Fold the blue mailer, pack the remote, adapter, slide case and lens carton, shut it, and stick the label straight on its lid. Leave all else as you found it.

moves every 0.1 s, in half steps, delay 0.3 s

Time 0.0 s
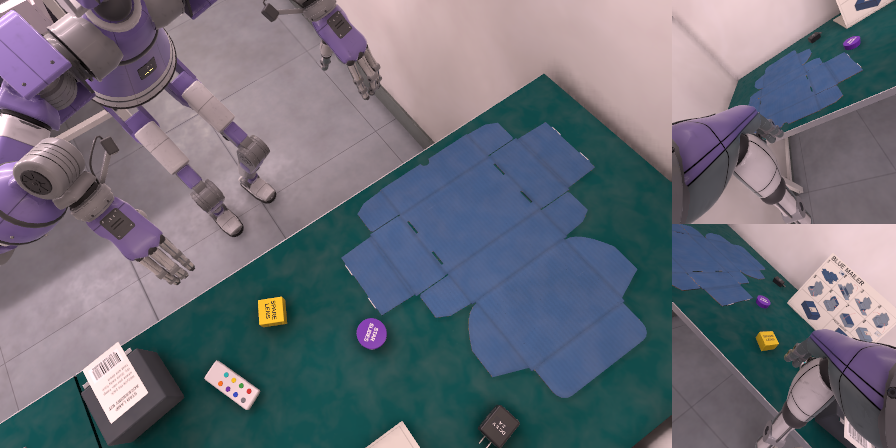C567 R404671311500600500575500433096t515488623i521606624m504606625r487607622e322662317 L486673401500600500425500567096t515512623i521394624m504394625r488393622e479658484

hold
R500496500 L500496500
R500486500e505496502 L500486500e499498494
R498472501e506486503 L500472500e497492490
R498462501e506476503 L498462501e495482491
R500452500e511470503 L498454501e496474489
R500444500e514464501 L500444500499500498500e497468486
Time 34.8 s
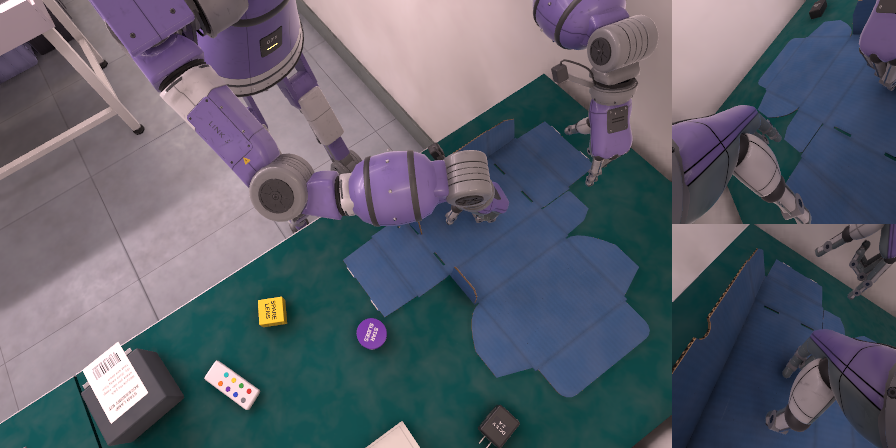C567 R543701334475596491590527533032t515513624i515577625m506543574r490540566e461653330 L598687357502599517476484596065t515508624i515399625m506457574r490460566e564642439

Ri500507501 L502544495503500496500
Ri500508501 L502530495
Ri500509501 L501516497
L499506498502500499500
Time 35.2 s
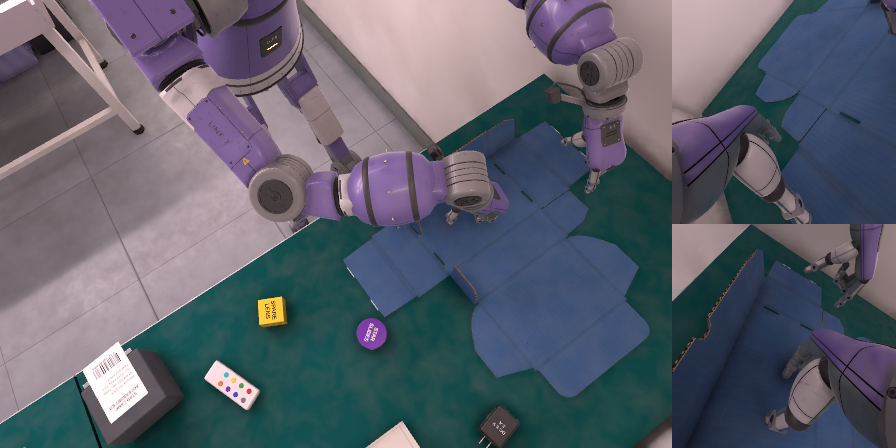C567 R544701334476597491591526533032t515513624i515576625m506543574r490540566e461654330 L600699357504598519471483594065t515508624i515399625m506457574r490460566e562646438

Ri500510501
Ri500511501
hold
Ri500512501 L495502496
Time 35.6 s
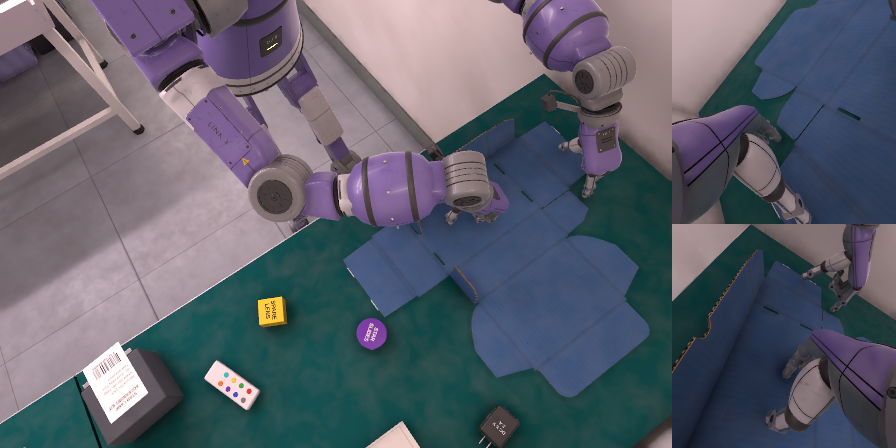C567 R543701334476597491591526533032t515513624i515577625m506543574r490540566e461654330 L600702357505598519471483594065t515508624i515399625m506457574r490460566e561647437

L490504490
Ri500513500 L483504486499500503500
Ri500514500 L481504486497500506500
L492506493490500515500i501500501
Ri500515500 L498506497482500526500i504499501
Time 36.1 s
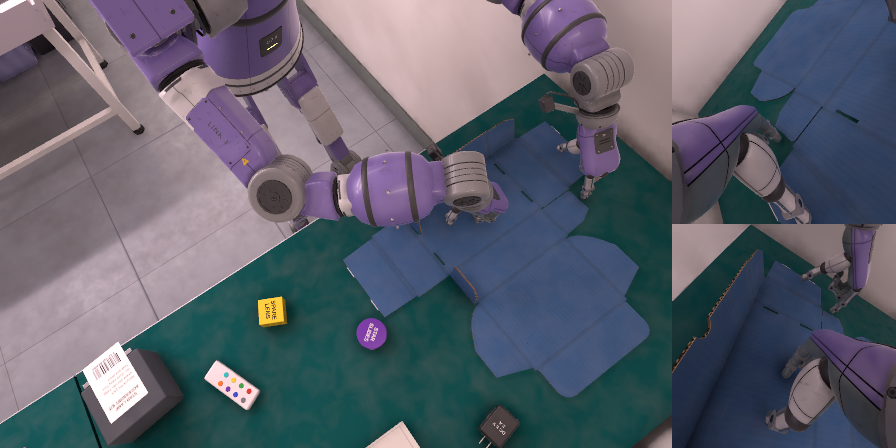C567 R543701334476597491591525533032t515513624i515577625m506543574r490540566e461654330 L599702356505598519471483594065t515508624i514399625m506457574r490460566e561648437

Ri500516500 L502506499479498532500i506498500
L502506499478498535500
Ri500517500 L500506500479498532500i507497500
L497506499482498529500i508496500
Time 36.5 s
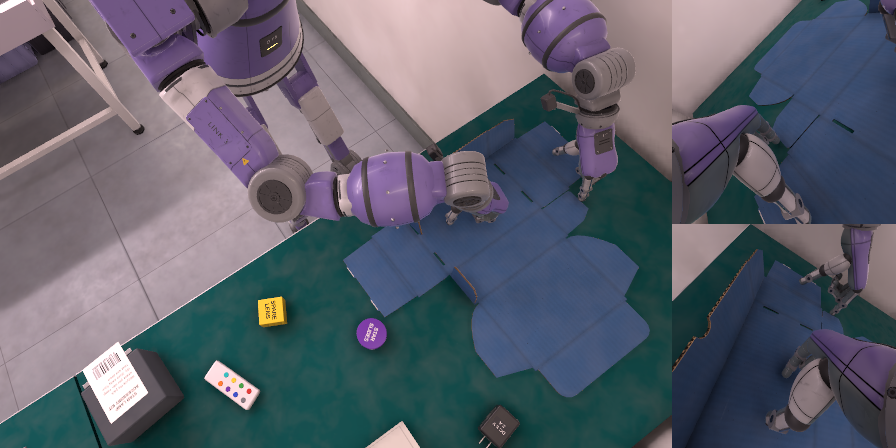C567 R543701334476597491591526533032t515513624i515577625m506543574r490540566e461654330 L598702355495599512471487595064t515508624i511401625m506457574r490460566e561649438

Ri499518500 L495504496488498520500i509495500
L492500493496498509500i509495500
Ri499519499 L492496493500500504500i510495500
Ri499520499 L492494493
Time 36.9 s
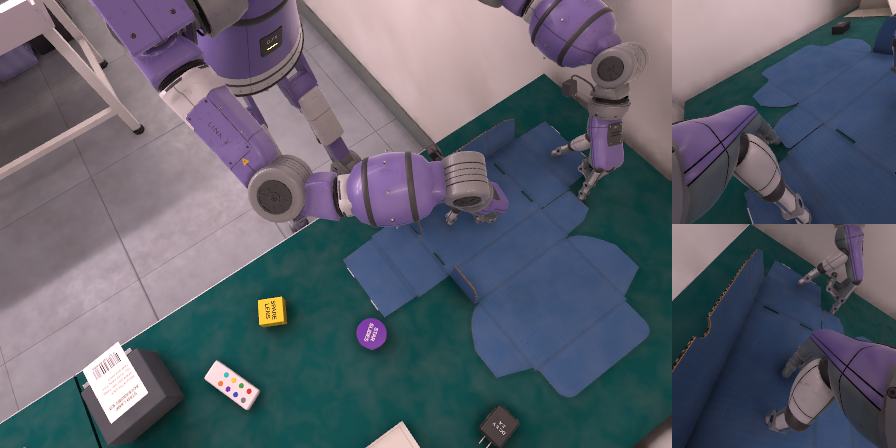C567 R543701334476597491591526533032t515513624i516577625m506543574r490540566e461654330 L598703355473596496469495595064t515508624i512401625m506457574r490460566e560651437

L492490490i510496500
Ri499520499 L492486490
Ri499521499 L487480489498508501500i510496499
L481474486496510500500e506490506
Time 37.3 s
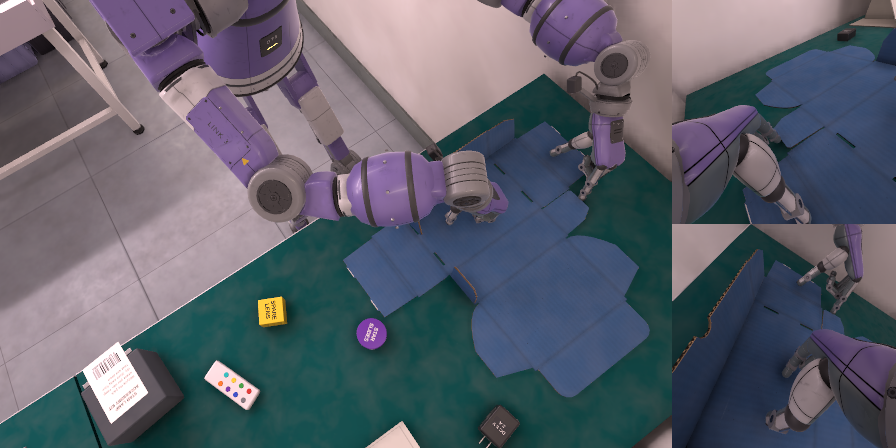C567 R543701334476597491591526533033t515513624i515578625m506543574r490540566e461654330 L598702356469595494466494594065t515508624i513400625m506457574r490460566e560650438

Ri499522499 L472468479496512500500
L464468472496514500500i510496500
Ri499523498 L454474466499518494500
Ri500523498 L447486463505520488500i510494499
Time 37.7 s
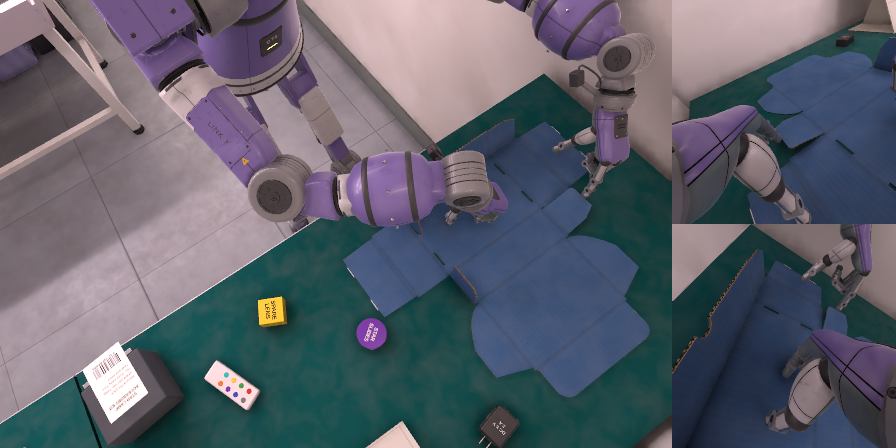C567 R543701334476597491591526533033t515513624i515578625m506543574r490540566e461654330 L597697355470595493466496594065t515508624i514400625m506457574r490460566e561649439

L444502460514520481500
Ri500522498 L445516462521518477500i506498499
L453522464526518472500i499503501
L462522469524518473500i495508503
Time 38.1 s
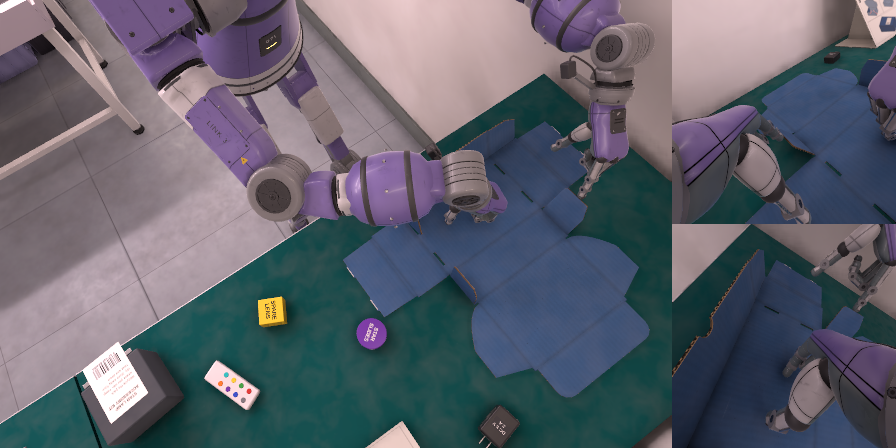C567 R543700334476597490591526533033t515513624i515579625m506543574r490540566e461654330 L591688349477597492474502596066t515508624i520397625m506457574r490460566e561647441

Ri499522498 L466520468515518482500i495506502
L473526476506514494500i496505501
Ri499523498 L479532482502508499500i496504501
L484534488i497503501
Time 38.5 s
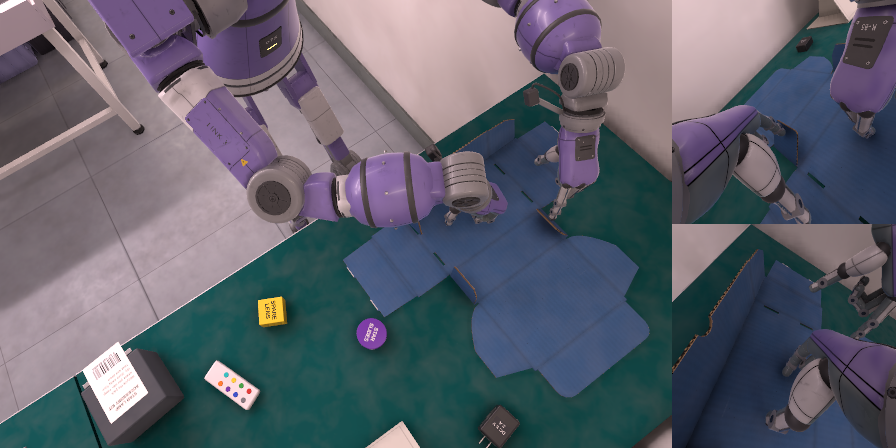C567 R543701334476597491591526533033t515513624i516579625m506543574r490540566e460654329 L580691342496600508486492599067t515508624i524395624m506457574r490460566e561648433

L491528491i498504501
L494524494i498503501
L498516497i497502500
Ri498523498 Li497501500
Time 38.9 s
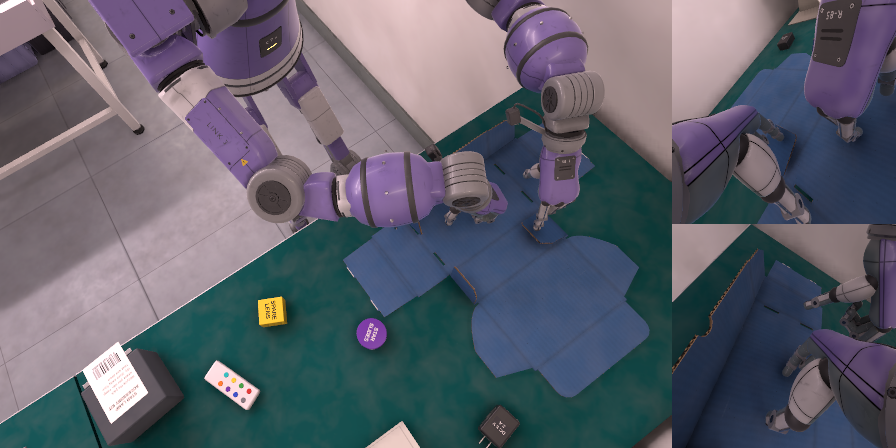C567 R543700334476597491591526533033t515513624i515579625m506543574r490540566e460654329 L575696338500599511492490599064t515508624i519401626m506457574r490460566e559650429

Li497500499
hold
Li499499499
Li500499500
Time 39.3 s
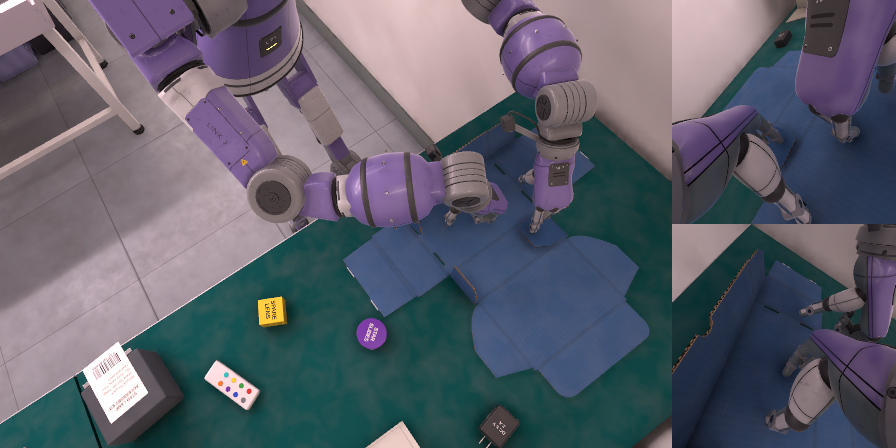C567 R543700334476597491591526533034t515513624i515580625m506543574r490540566e460654329 L574699338500599511492489599063t515508624i516403626m506457574r490460566e559652429

L504504500
L506504499i501501501
hold
hold
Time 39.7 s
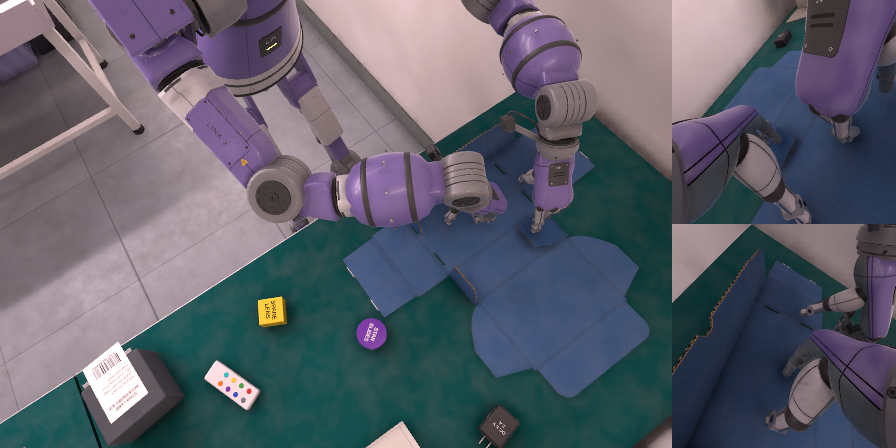C567 R543700334476597491591526534033t515513624i515579625m506543574r490540566e460654329 L574699338500599510492490599063t515508624i514402626m506457574r490460566e559652429

hold
Li501499500
L502490503501504502500t500495500i500501500
L504468511501510502500t500489500i500506499
L507448517500516500500t500489500i500507499
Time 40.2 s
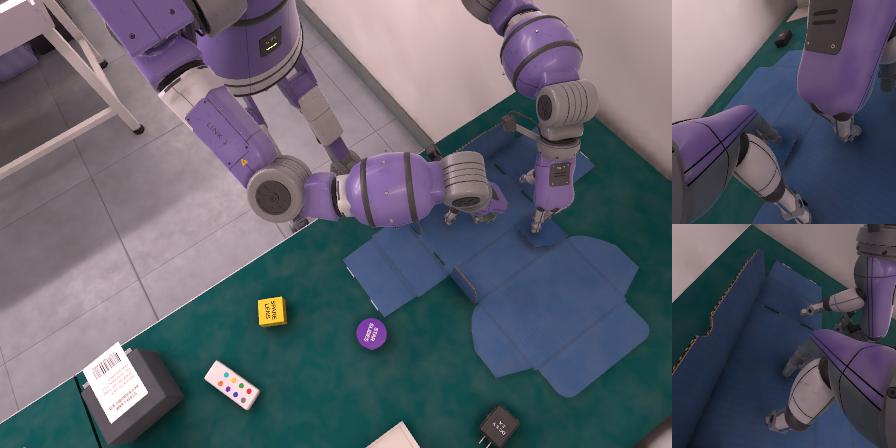C567 R543700334476597491591526534034t515513624i515579625m506543574r490540566e460654329 L575700338500599510492490599063t515508624i515403626m506457574r490460566e559652429

L508438518500522500500t500490500i500507499
L506444510497530499500t500490500i500509500
L508464498494538497500t500490500i500512500
L511478487491544496500t500491500i500511500
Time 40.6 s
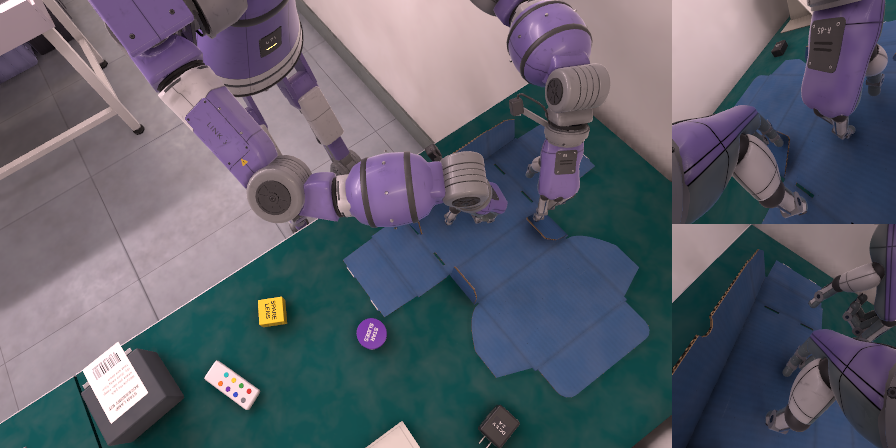C567 R543700334476597491591526534033t515513624i515579625m506543574r490540566e460654329 L575691340501599510501490599049t515496625i515410626m506457574r490460566e560649430

L511486483490546494500t500491500i500510500
L510490481490546494500t500493500
L510492481492546493500t500498499i501506499r500500499
Ri499523498 L510490481492546493500t501486497i502517496m500500497r500500497
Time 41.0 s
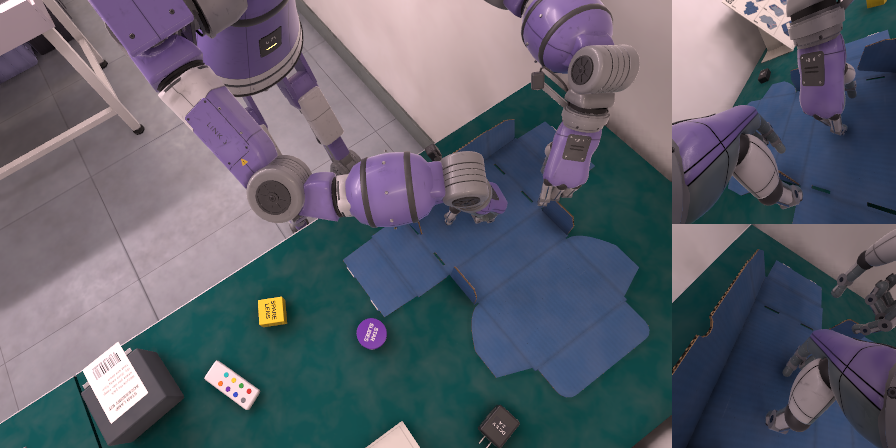C567 R543700334476597491591526534033t515513624i515579625m506543574r490540566e460654329 L577683340506600504530494595030t515485625i515423626m506457574r490460566e562645430

L511490483489548492500t500499500i500502500m499500500r500501500
L513492482489546492500i499495501m500500501r500500501
L513492482490542494500
L518496488489534492500
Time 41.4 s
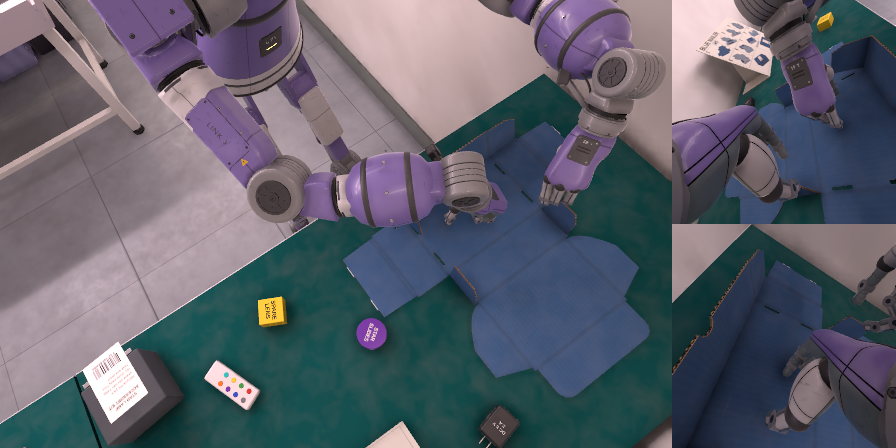C567 R543700334476597491591526534034t515513624i515580625m506543574r490540566e460654329 L578680335511599493561498579013t515474623i516437624m506457573r490460564e562643422

L529502495487520489500
L534506499484510488500
L533508502485504490500
L524510503489500492500
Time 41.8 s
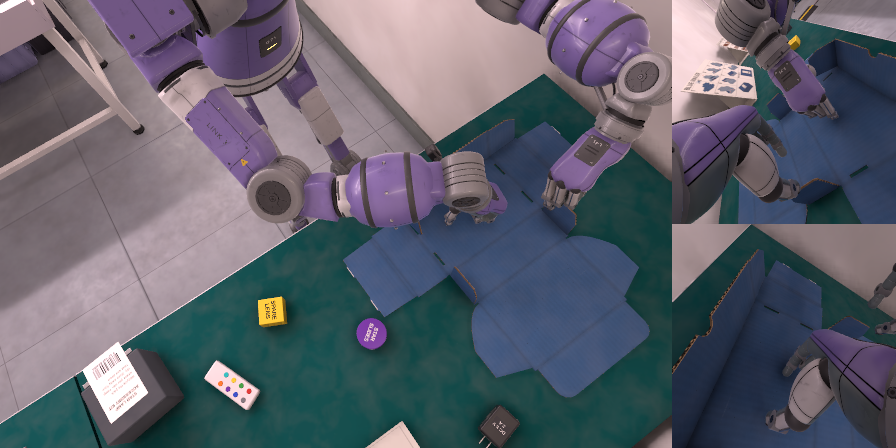C567 R543700334476597491591526534034t515513624i515580625m506543574r490540566e460654329 L581678332513598483580500560022t515479624i515428625m506457574r490460566e562640415

L514506501
hold
hold
L502502499
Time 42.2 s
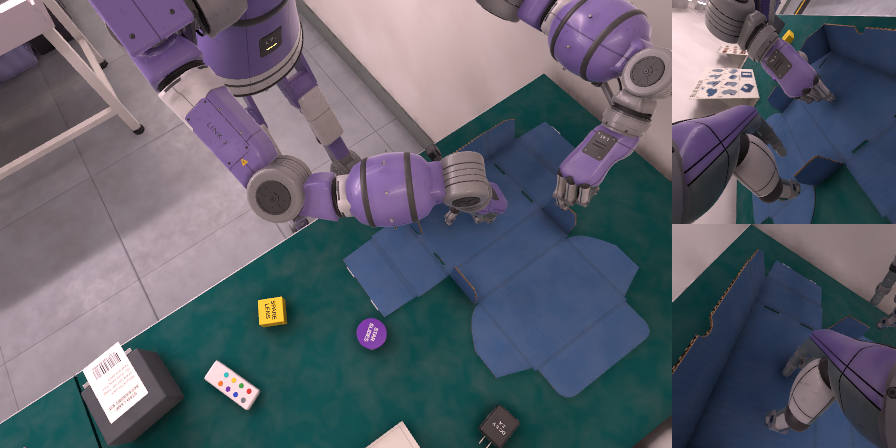C567 R543700334476597491591526534033t515513624i515579625m506543574r490540566e460654329 L587680332519594472583500556022t515479624i515428625m506457574r490460566e562641417

L503510496t500494500i500505500
L504526491
L505540488t500494500i500505500
L504546486t500495500i500505500
L504542486t501493498i501507498m500500499r500500499
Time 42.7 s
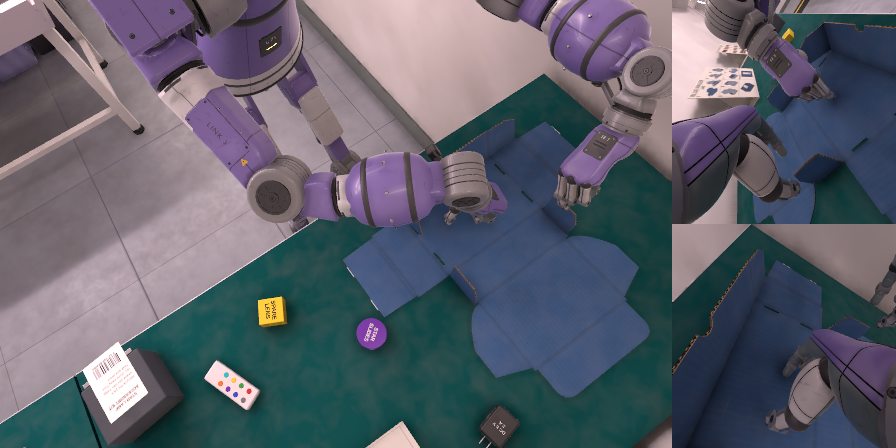C567 R543700334476597491591526534034t515513624i515580625m506543574r490540566e460654329 L588680332520594472582500557020t515478625i515429625m506457574r490460566e562641417

L505534488t500499500i500502500m499500500r500501500
L505524493t501494498i501507498m500500499r500500499
L504512495t501486496i502515496m500500497r500500497
Ri498524498 Lt500499500i500501500m500500501r500499500
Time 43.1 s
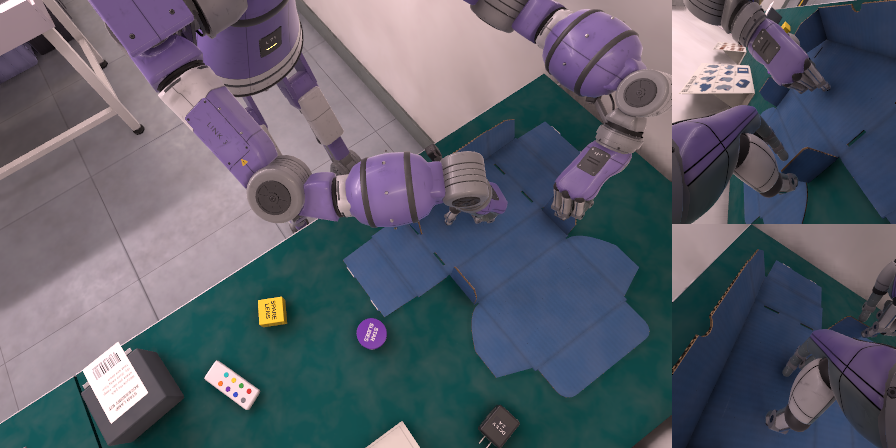C567 R543700334476597491591526534034t515513624i515580625m506543574r490540566e460654329 L588688330519594472582500557011t515471624i515435625m506457574r490460566e560643413

Lt499507502i499492502r500500502
Lt499502501i499497501m500500501r500500502
Lt501487496i502513496m500500497r500500498
Lt500499501i500499501m500499500r500500501
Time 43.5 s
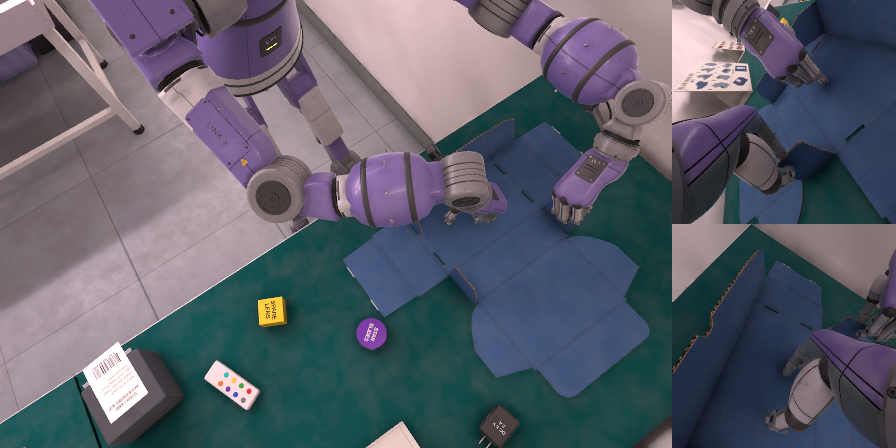C567 R543700334476597491591526534034t515513624i515580625m506543574r490540566e460654329 L588692328519594472583500556000t516462622i517446623m506457572r490460564e559644411

Lt499500502i499499502m500500501r500500501
Lt500498499i500501499m500500501r500500501
Lt502482493i503518493m500500497r500500497
Ri499525497 Lt503472487i505526487m500500497
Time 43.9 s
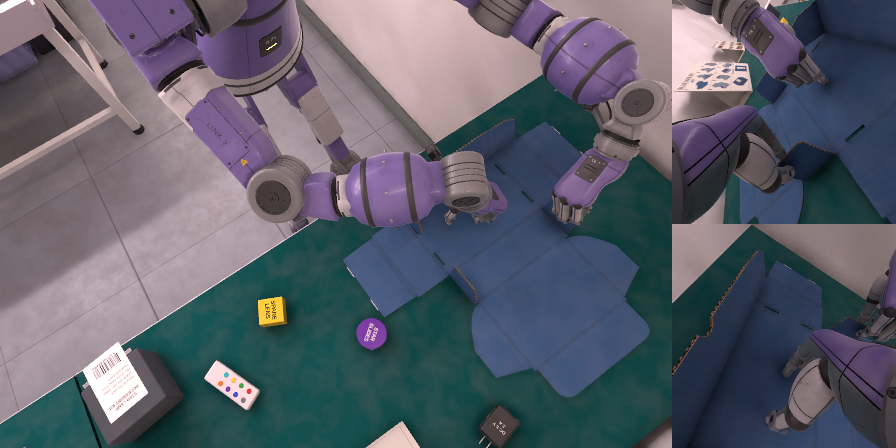C567 R543700334476597491591526534033t515513624i515579626m506543574r490540566e460654329 L588691328520594472582500557000t516461623i517445623m506456573r490460565e559644411

Lt503475489m500500497r500500497
L501500502m500500497r500500497
L497496506501502502500t503477489m500500497
L493490513504502503500m500500497r500500497e510494517
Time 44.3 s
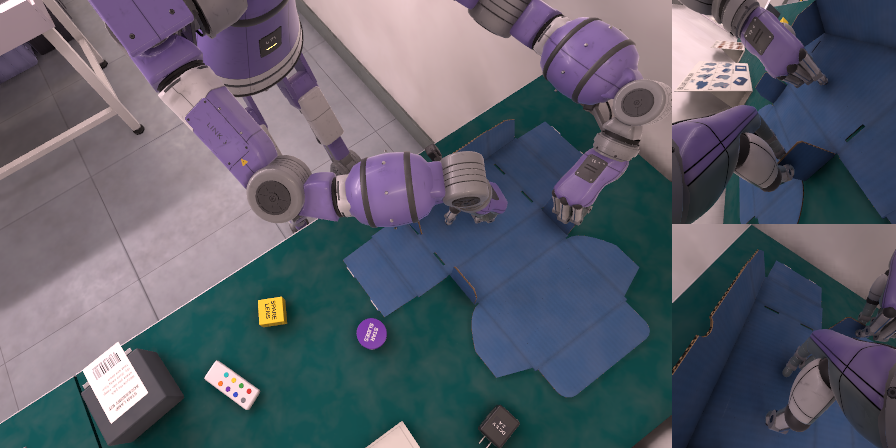C567 R543700334476597491591526534033t515513624i515579626m506543574r490540566e460654329 L588691328520594472582500557000t515459622i517447623m506456571r490460564e559644411

L490486519505500504500m500500497r500500497
L487484526505500504500
Ri498526496 L483486530507500505500m500500497r500499498
R498520501 L480488534507500505500
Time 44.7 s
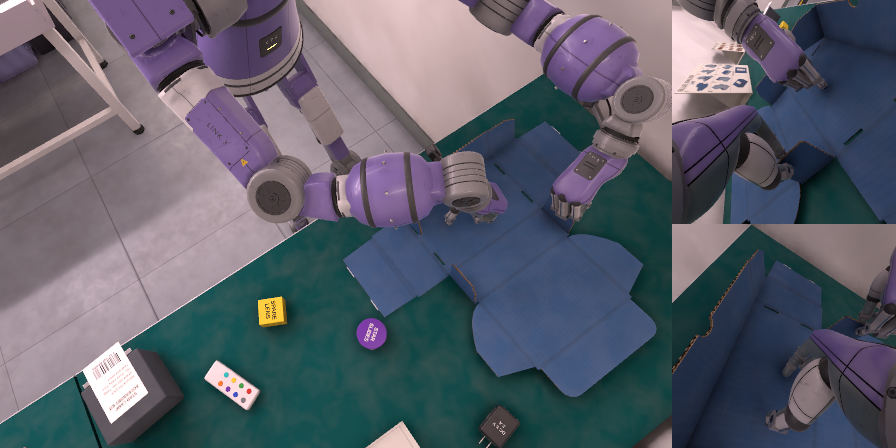C567 R543700334476597491591526534033t515513624i515579626m506543574r490540566e460654329 L587690330519594473583500556000t515458623i517446624m506456568r490460560e560643413

L477492538507500505500
Ri498526497 L477498538507500505500m500499498r500499498
L477504538508502507500
L479510537508502507500
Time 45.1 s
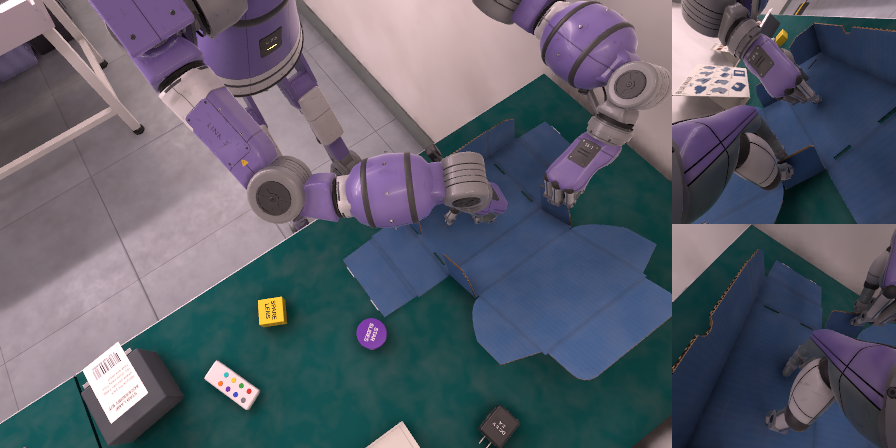C567 R543701334476597491591526534034t515513624i515580625m506543574r490540566e460654329 L584688335517596476583500556000t515458623i517446624m506456565r490459558e561644421

L480514534506500506500
Ri498525498 L482518529506500506500
L484520525507502505500
Ri498524498 L487518518
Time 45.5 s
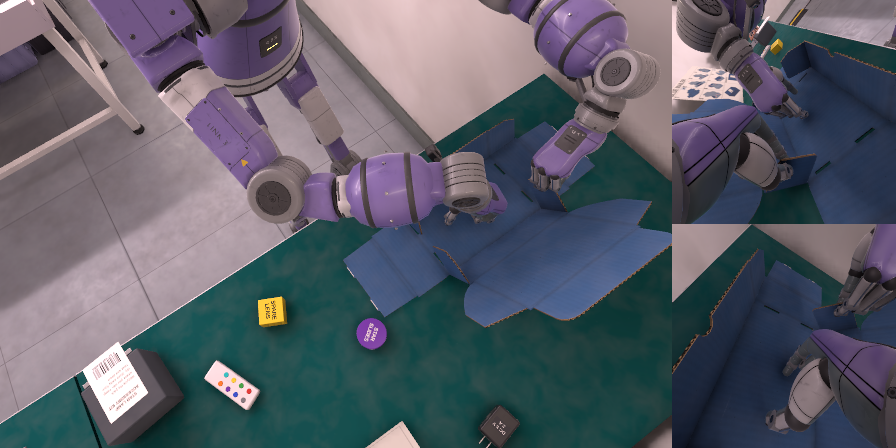C567 R543701334476597491591526534034t515513624i515580625m506543574r490540566e460654329 L579688344513597481583499556000t514458622i517446624m506455563r490458556e562645428

L492516514505500504500
L496524509t506478489r500499500
L498538505
L499540503
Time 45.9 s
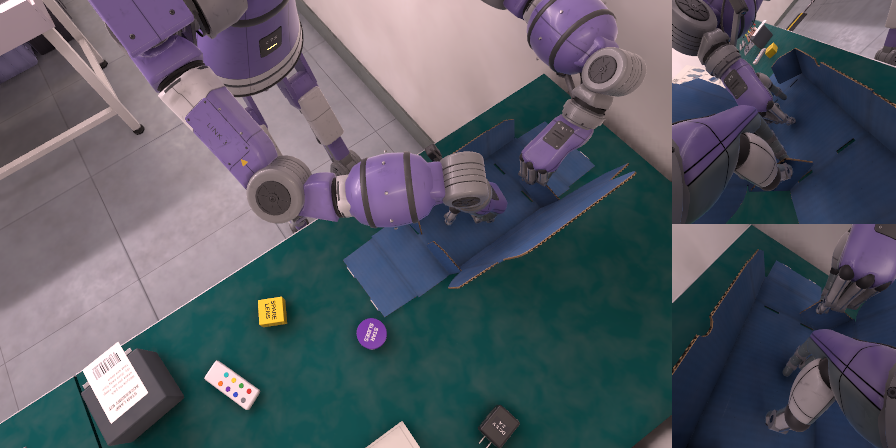C567 R543700334476597491591526534034t515513624i515580625m506543574r490540566e460654329 L575691348511598484583500556000t514458622i517446624m506455563r490458556e562647432

hold
Lt502477489
hold
Ri500524497
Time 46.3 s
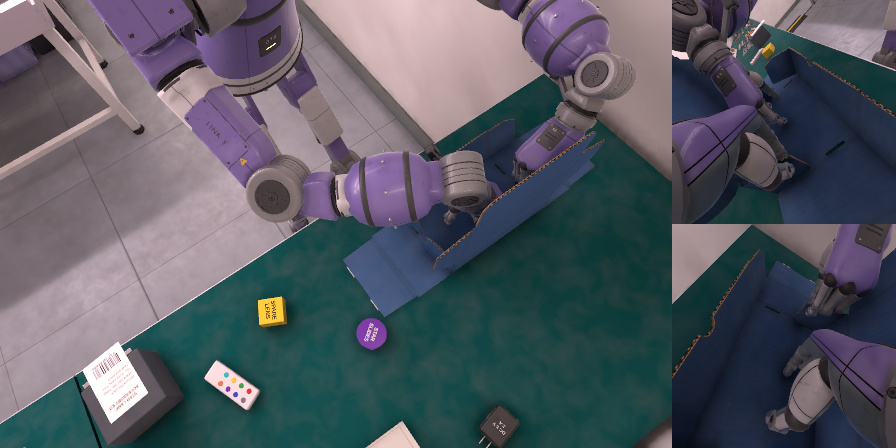C567 R542700334476597491591526534034t515513624i514581625m506543574r490540566e460654329 L574695350510598485583500556000t516458622i517446624m506455563r490457556e561649434

R502506499t500494500i500530495 L507524496
R502482499t500489500i501536493 L507528496
R502454499t500484500i502532490 L506530494506500503500
R498424497499502503500t500485500i501504500 L508528493516500507500
R477422488501510497500i500488506 L508526493523500512500
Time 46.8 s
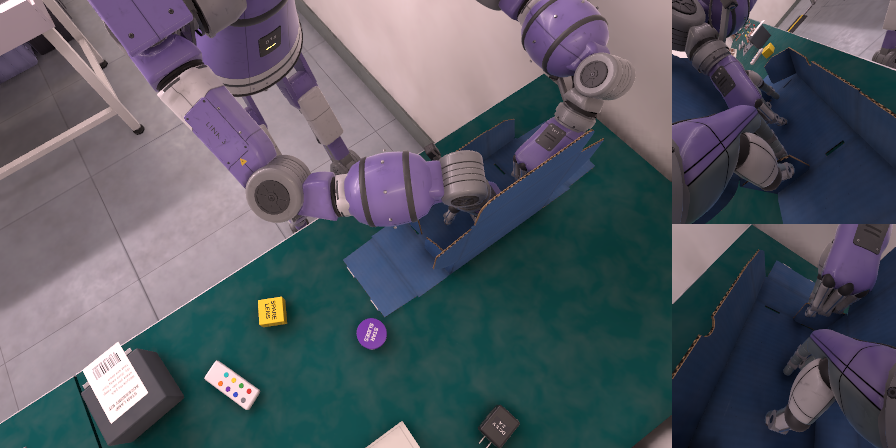C567 R542700334476597491591526533040t515512624i514590625m506543574r490540566e460654329 L574695350510598485583501556000t516458622i517446624m506455563r490457556e561649434

R447438475502524492500i499483507 L508526493524500514500
R419456465503536489500i500489504 L508526493523500512500
R401466459503542489500 L508524493525500511500
R395476455503546489500 L506522494519500510500
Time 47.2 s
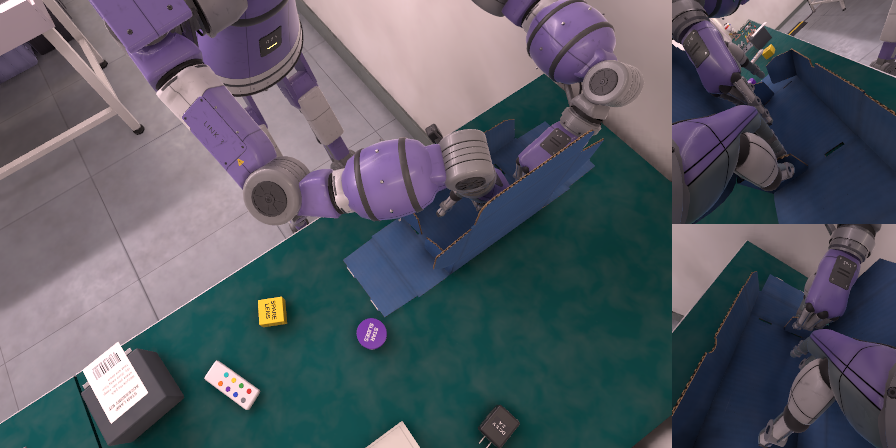C567 R540686333476597491592526530069t515494624i515613621m506543574r490540566e459650325 L574696350503600493583501556000t517458622i517446624m506455563r490457556e561648427

R397488454502548492500
R393502452502550495500i500499500e386516488 L503522498504500500500
R398516452502550499500
R397528450501552502500
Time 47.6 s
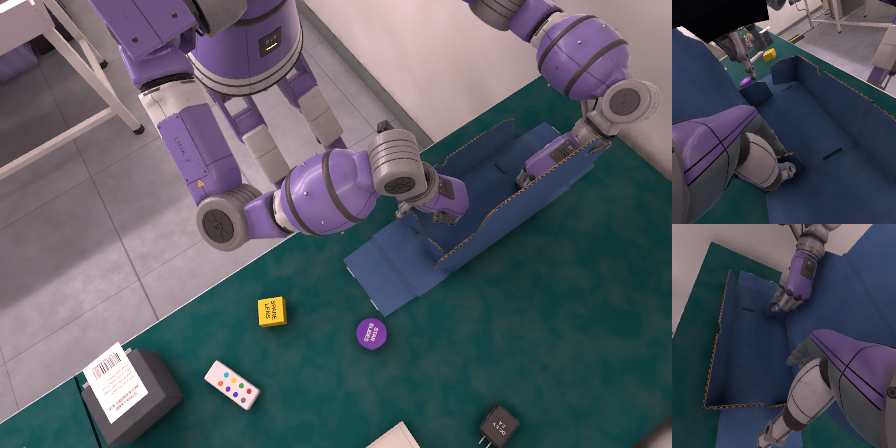C567 R520677325484599499599516502065t515493624i515602625m506543574r490540566e438657318 L574696349493599508583501556000t518458622i517446624m506455563r490457556e560645416

R401534454499548503500
R406542458497542506500
R415554467496536509500
R439564477494526510500
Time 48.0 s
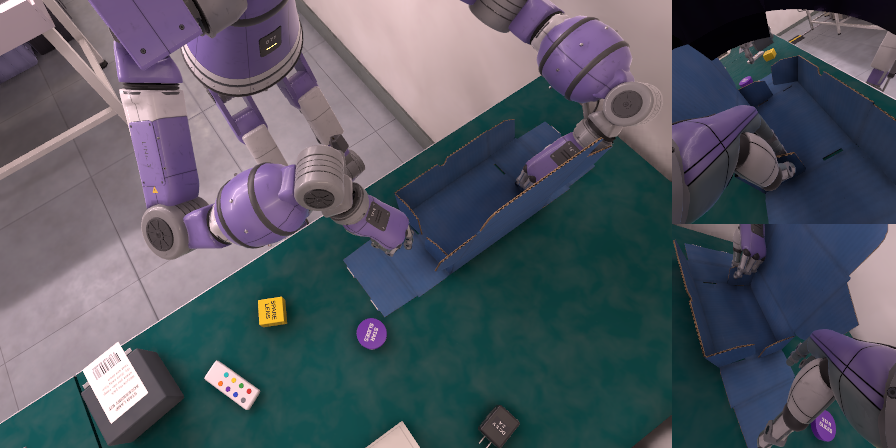C567 R497679315488599505593513464065t515493624i515601625m506543574r490540566e413660317 L574697349493599509583501556000t518458622i517446624m506455563r490457556e560644415

R471566489493512508500
R491560496495504507500
R501546497497502506500
R503530498497500504500
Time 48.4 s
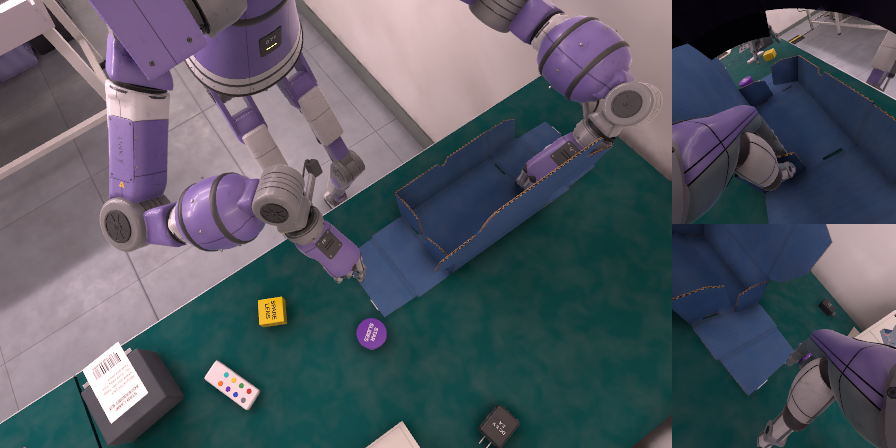C567 R479690308485599505579515441065t515493624i515601625m506543574r490540566e395661321 L574697349493599509583501556000t518458622i517446624m506455563r490457556e560644415

hold
hold
hold
hold
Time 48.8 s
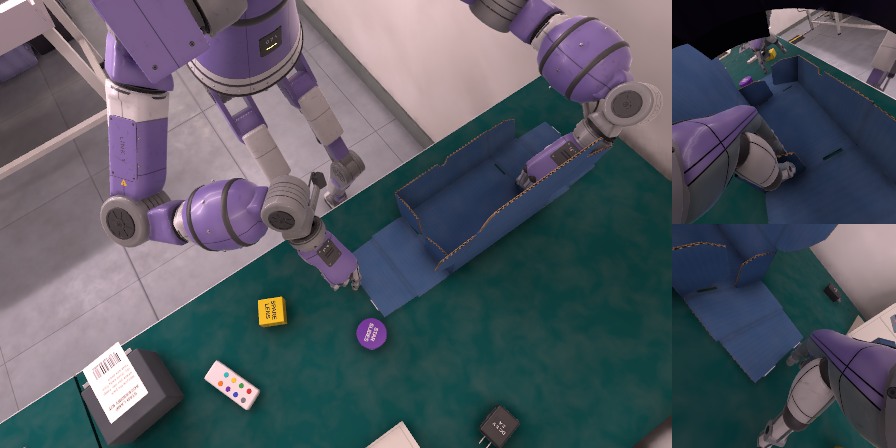C567 R477700308481598503577517438065t515493624i515601625m506543574r490540566e394664324 L574697349493599509583501556000t518458622i517446624m506455563r490457556e560644415

hold
R504502500
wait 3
Lt502472485i506528484
Lt502471484i506529483
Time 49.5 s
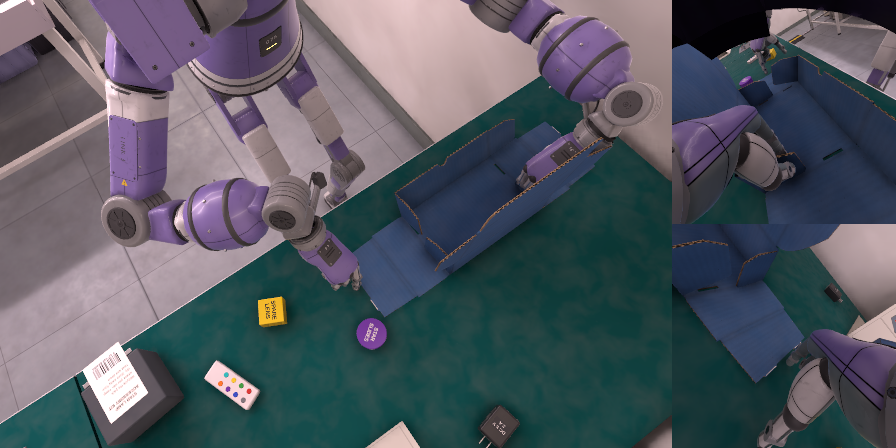C567 R477700308481598502577516438065t515493624i515601625m506543574r490540566e394664324 L574697349493599509583501556000t518458622i517447624m506455563r490457556e560644415

L503524501
L503528501
Lt502471484
hold
R503502498501500502500
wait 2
R506508499
R513514502
R520512507502500499500
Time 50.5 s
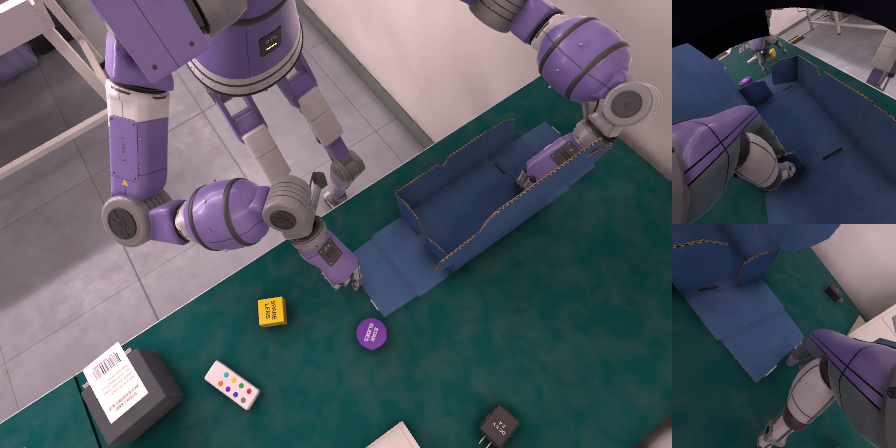C567 R477700308480598503577517439065t515493624i515601625m506543574r490540566e394664324 L574697349493599509583501556000t518458622i517447624m506455563r490457556e560644415

R521508509504500495500
R512510505511500487500 L503528498
R504510503519500476500i504503500
R500510500522502469500i505504500
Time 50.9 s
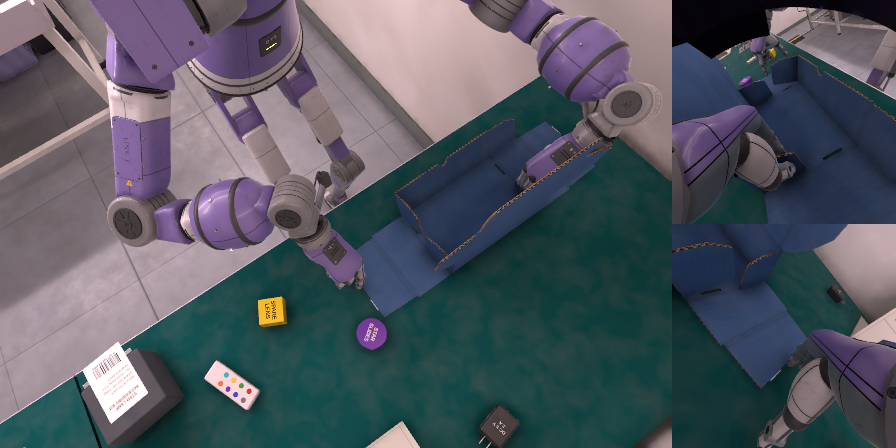C567 R479702309481598503577516438064t515493624i514600625m506543574r490540566e396665325 L574697349493599509583501556000t518458622i517447624m506455563r490457556e560644415

R502510499525504468500i506504500
R503510501525504468500i507505500
R503510501526504469500i508505499
R503510501526504469500i509506499
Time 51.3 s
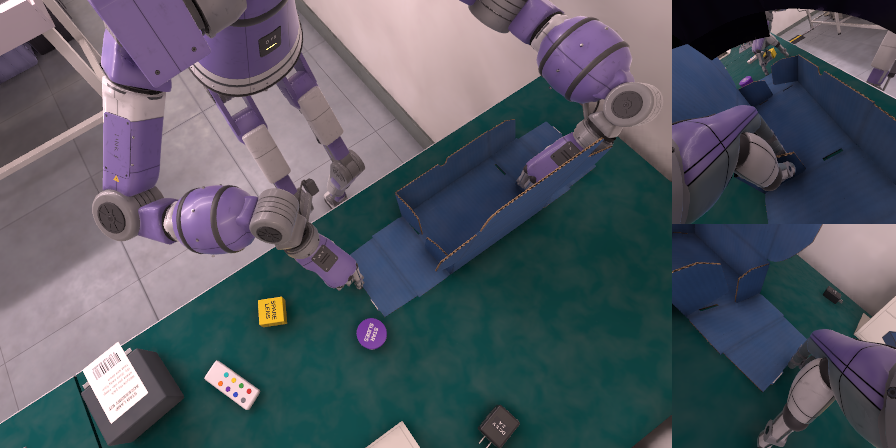C567 R480703309500599515578509438063t515493624i511598625m506543574r490540566e389665328 L575697349493599509583501556000t518458622i517447623m506455563r490457556e560644415

R504510503528504468500
R506508503528502468500i510507499
R506508503526502469500i510507499 L501528502
R505506502526502469500i509506499
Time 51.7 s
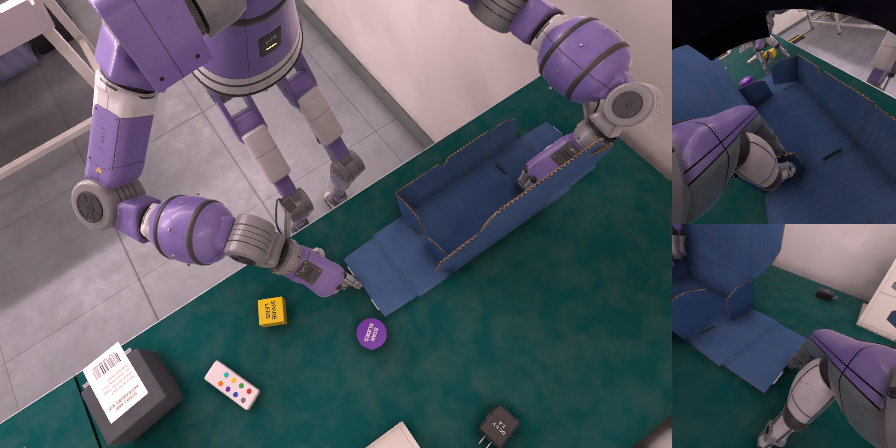C567 R479703309524592532575503434063t515493624i512598626m506543574r490540566e379663332 L575697349493599509583501556000t518458622i517447623m506455563r490457556e560644415

R502502499523502471500i505503499
R503498498514502483500i502502499e493496504
R505492497i500501499
R506482499i498501500
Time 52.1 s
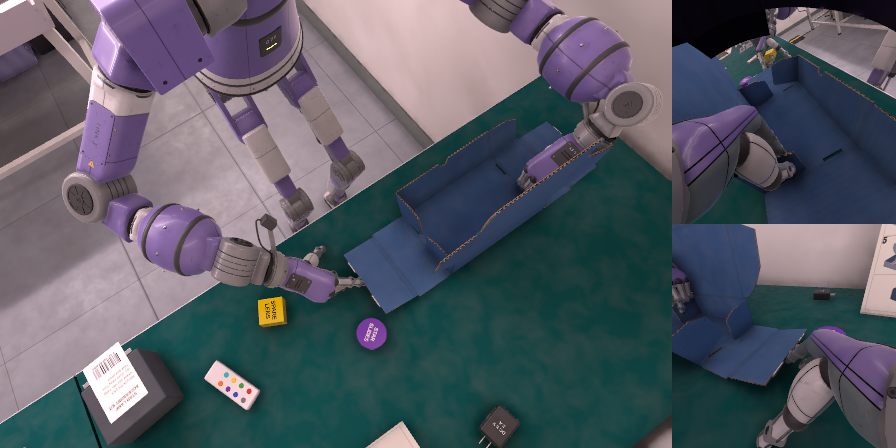C567 R480704310545576547573499432066t515493624i521604625m506543574r490540566e374662336 L575697349493599509583501556000t518458622i517447623m506455563r490457556e560644415

R507474501i497500500
R514468504
R522462511i498498500
R529464516
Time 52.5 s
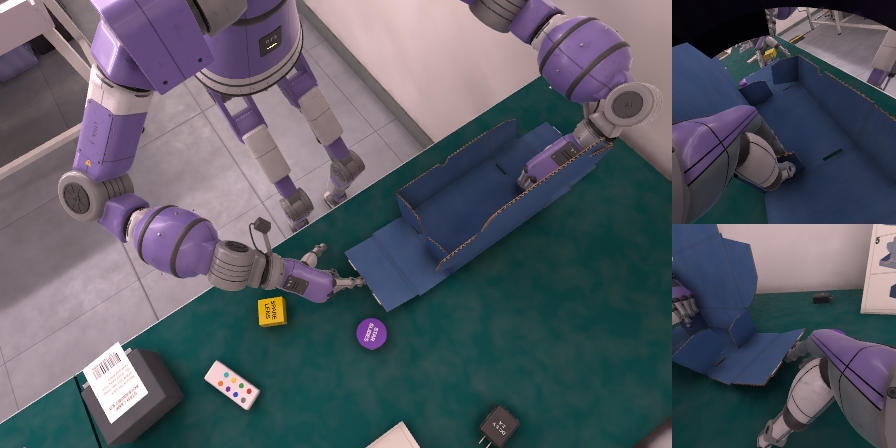C567 R481701310548572550573498432066t515493624i520604625m506543574r490540566e373661336 L575697349493599509583501556000t518458622i517447623m506455563r490457556e560644415

R534474520502502499500i499499500
R540496530510522501500i499499500
R547514540515542506500i499497501
R549514543509544509500i499496501
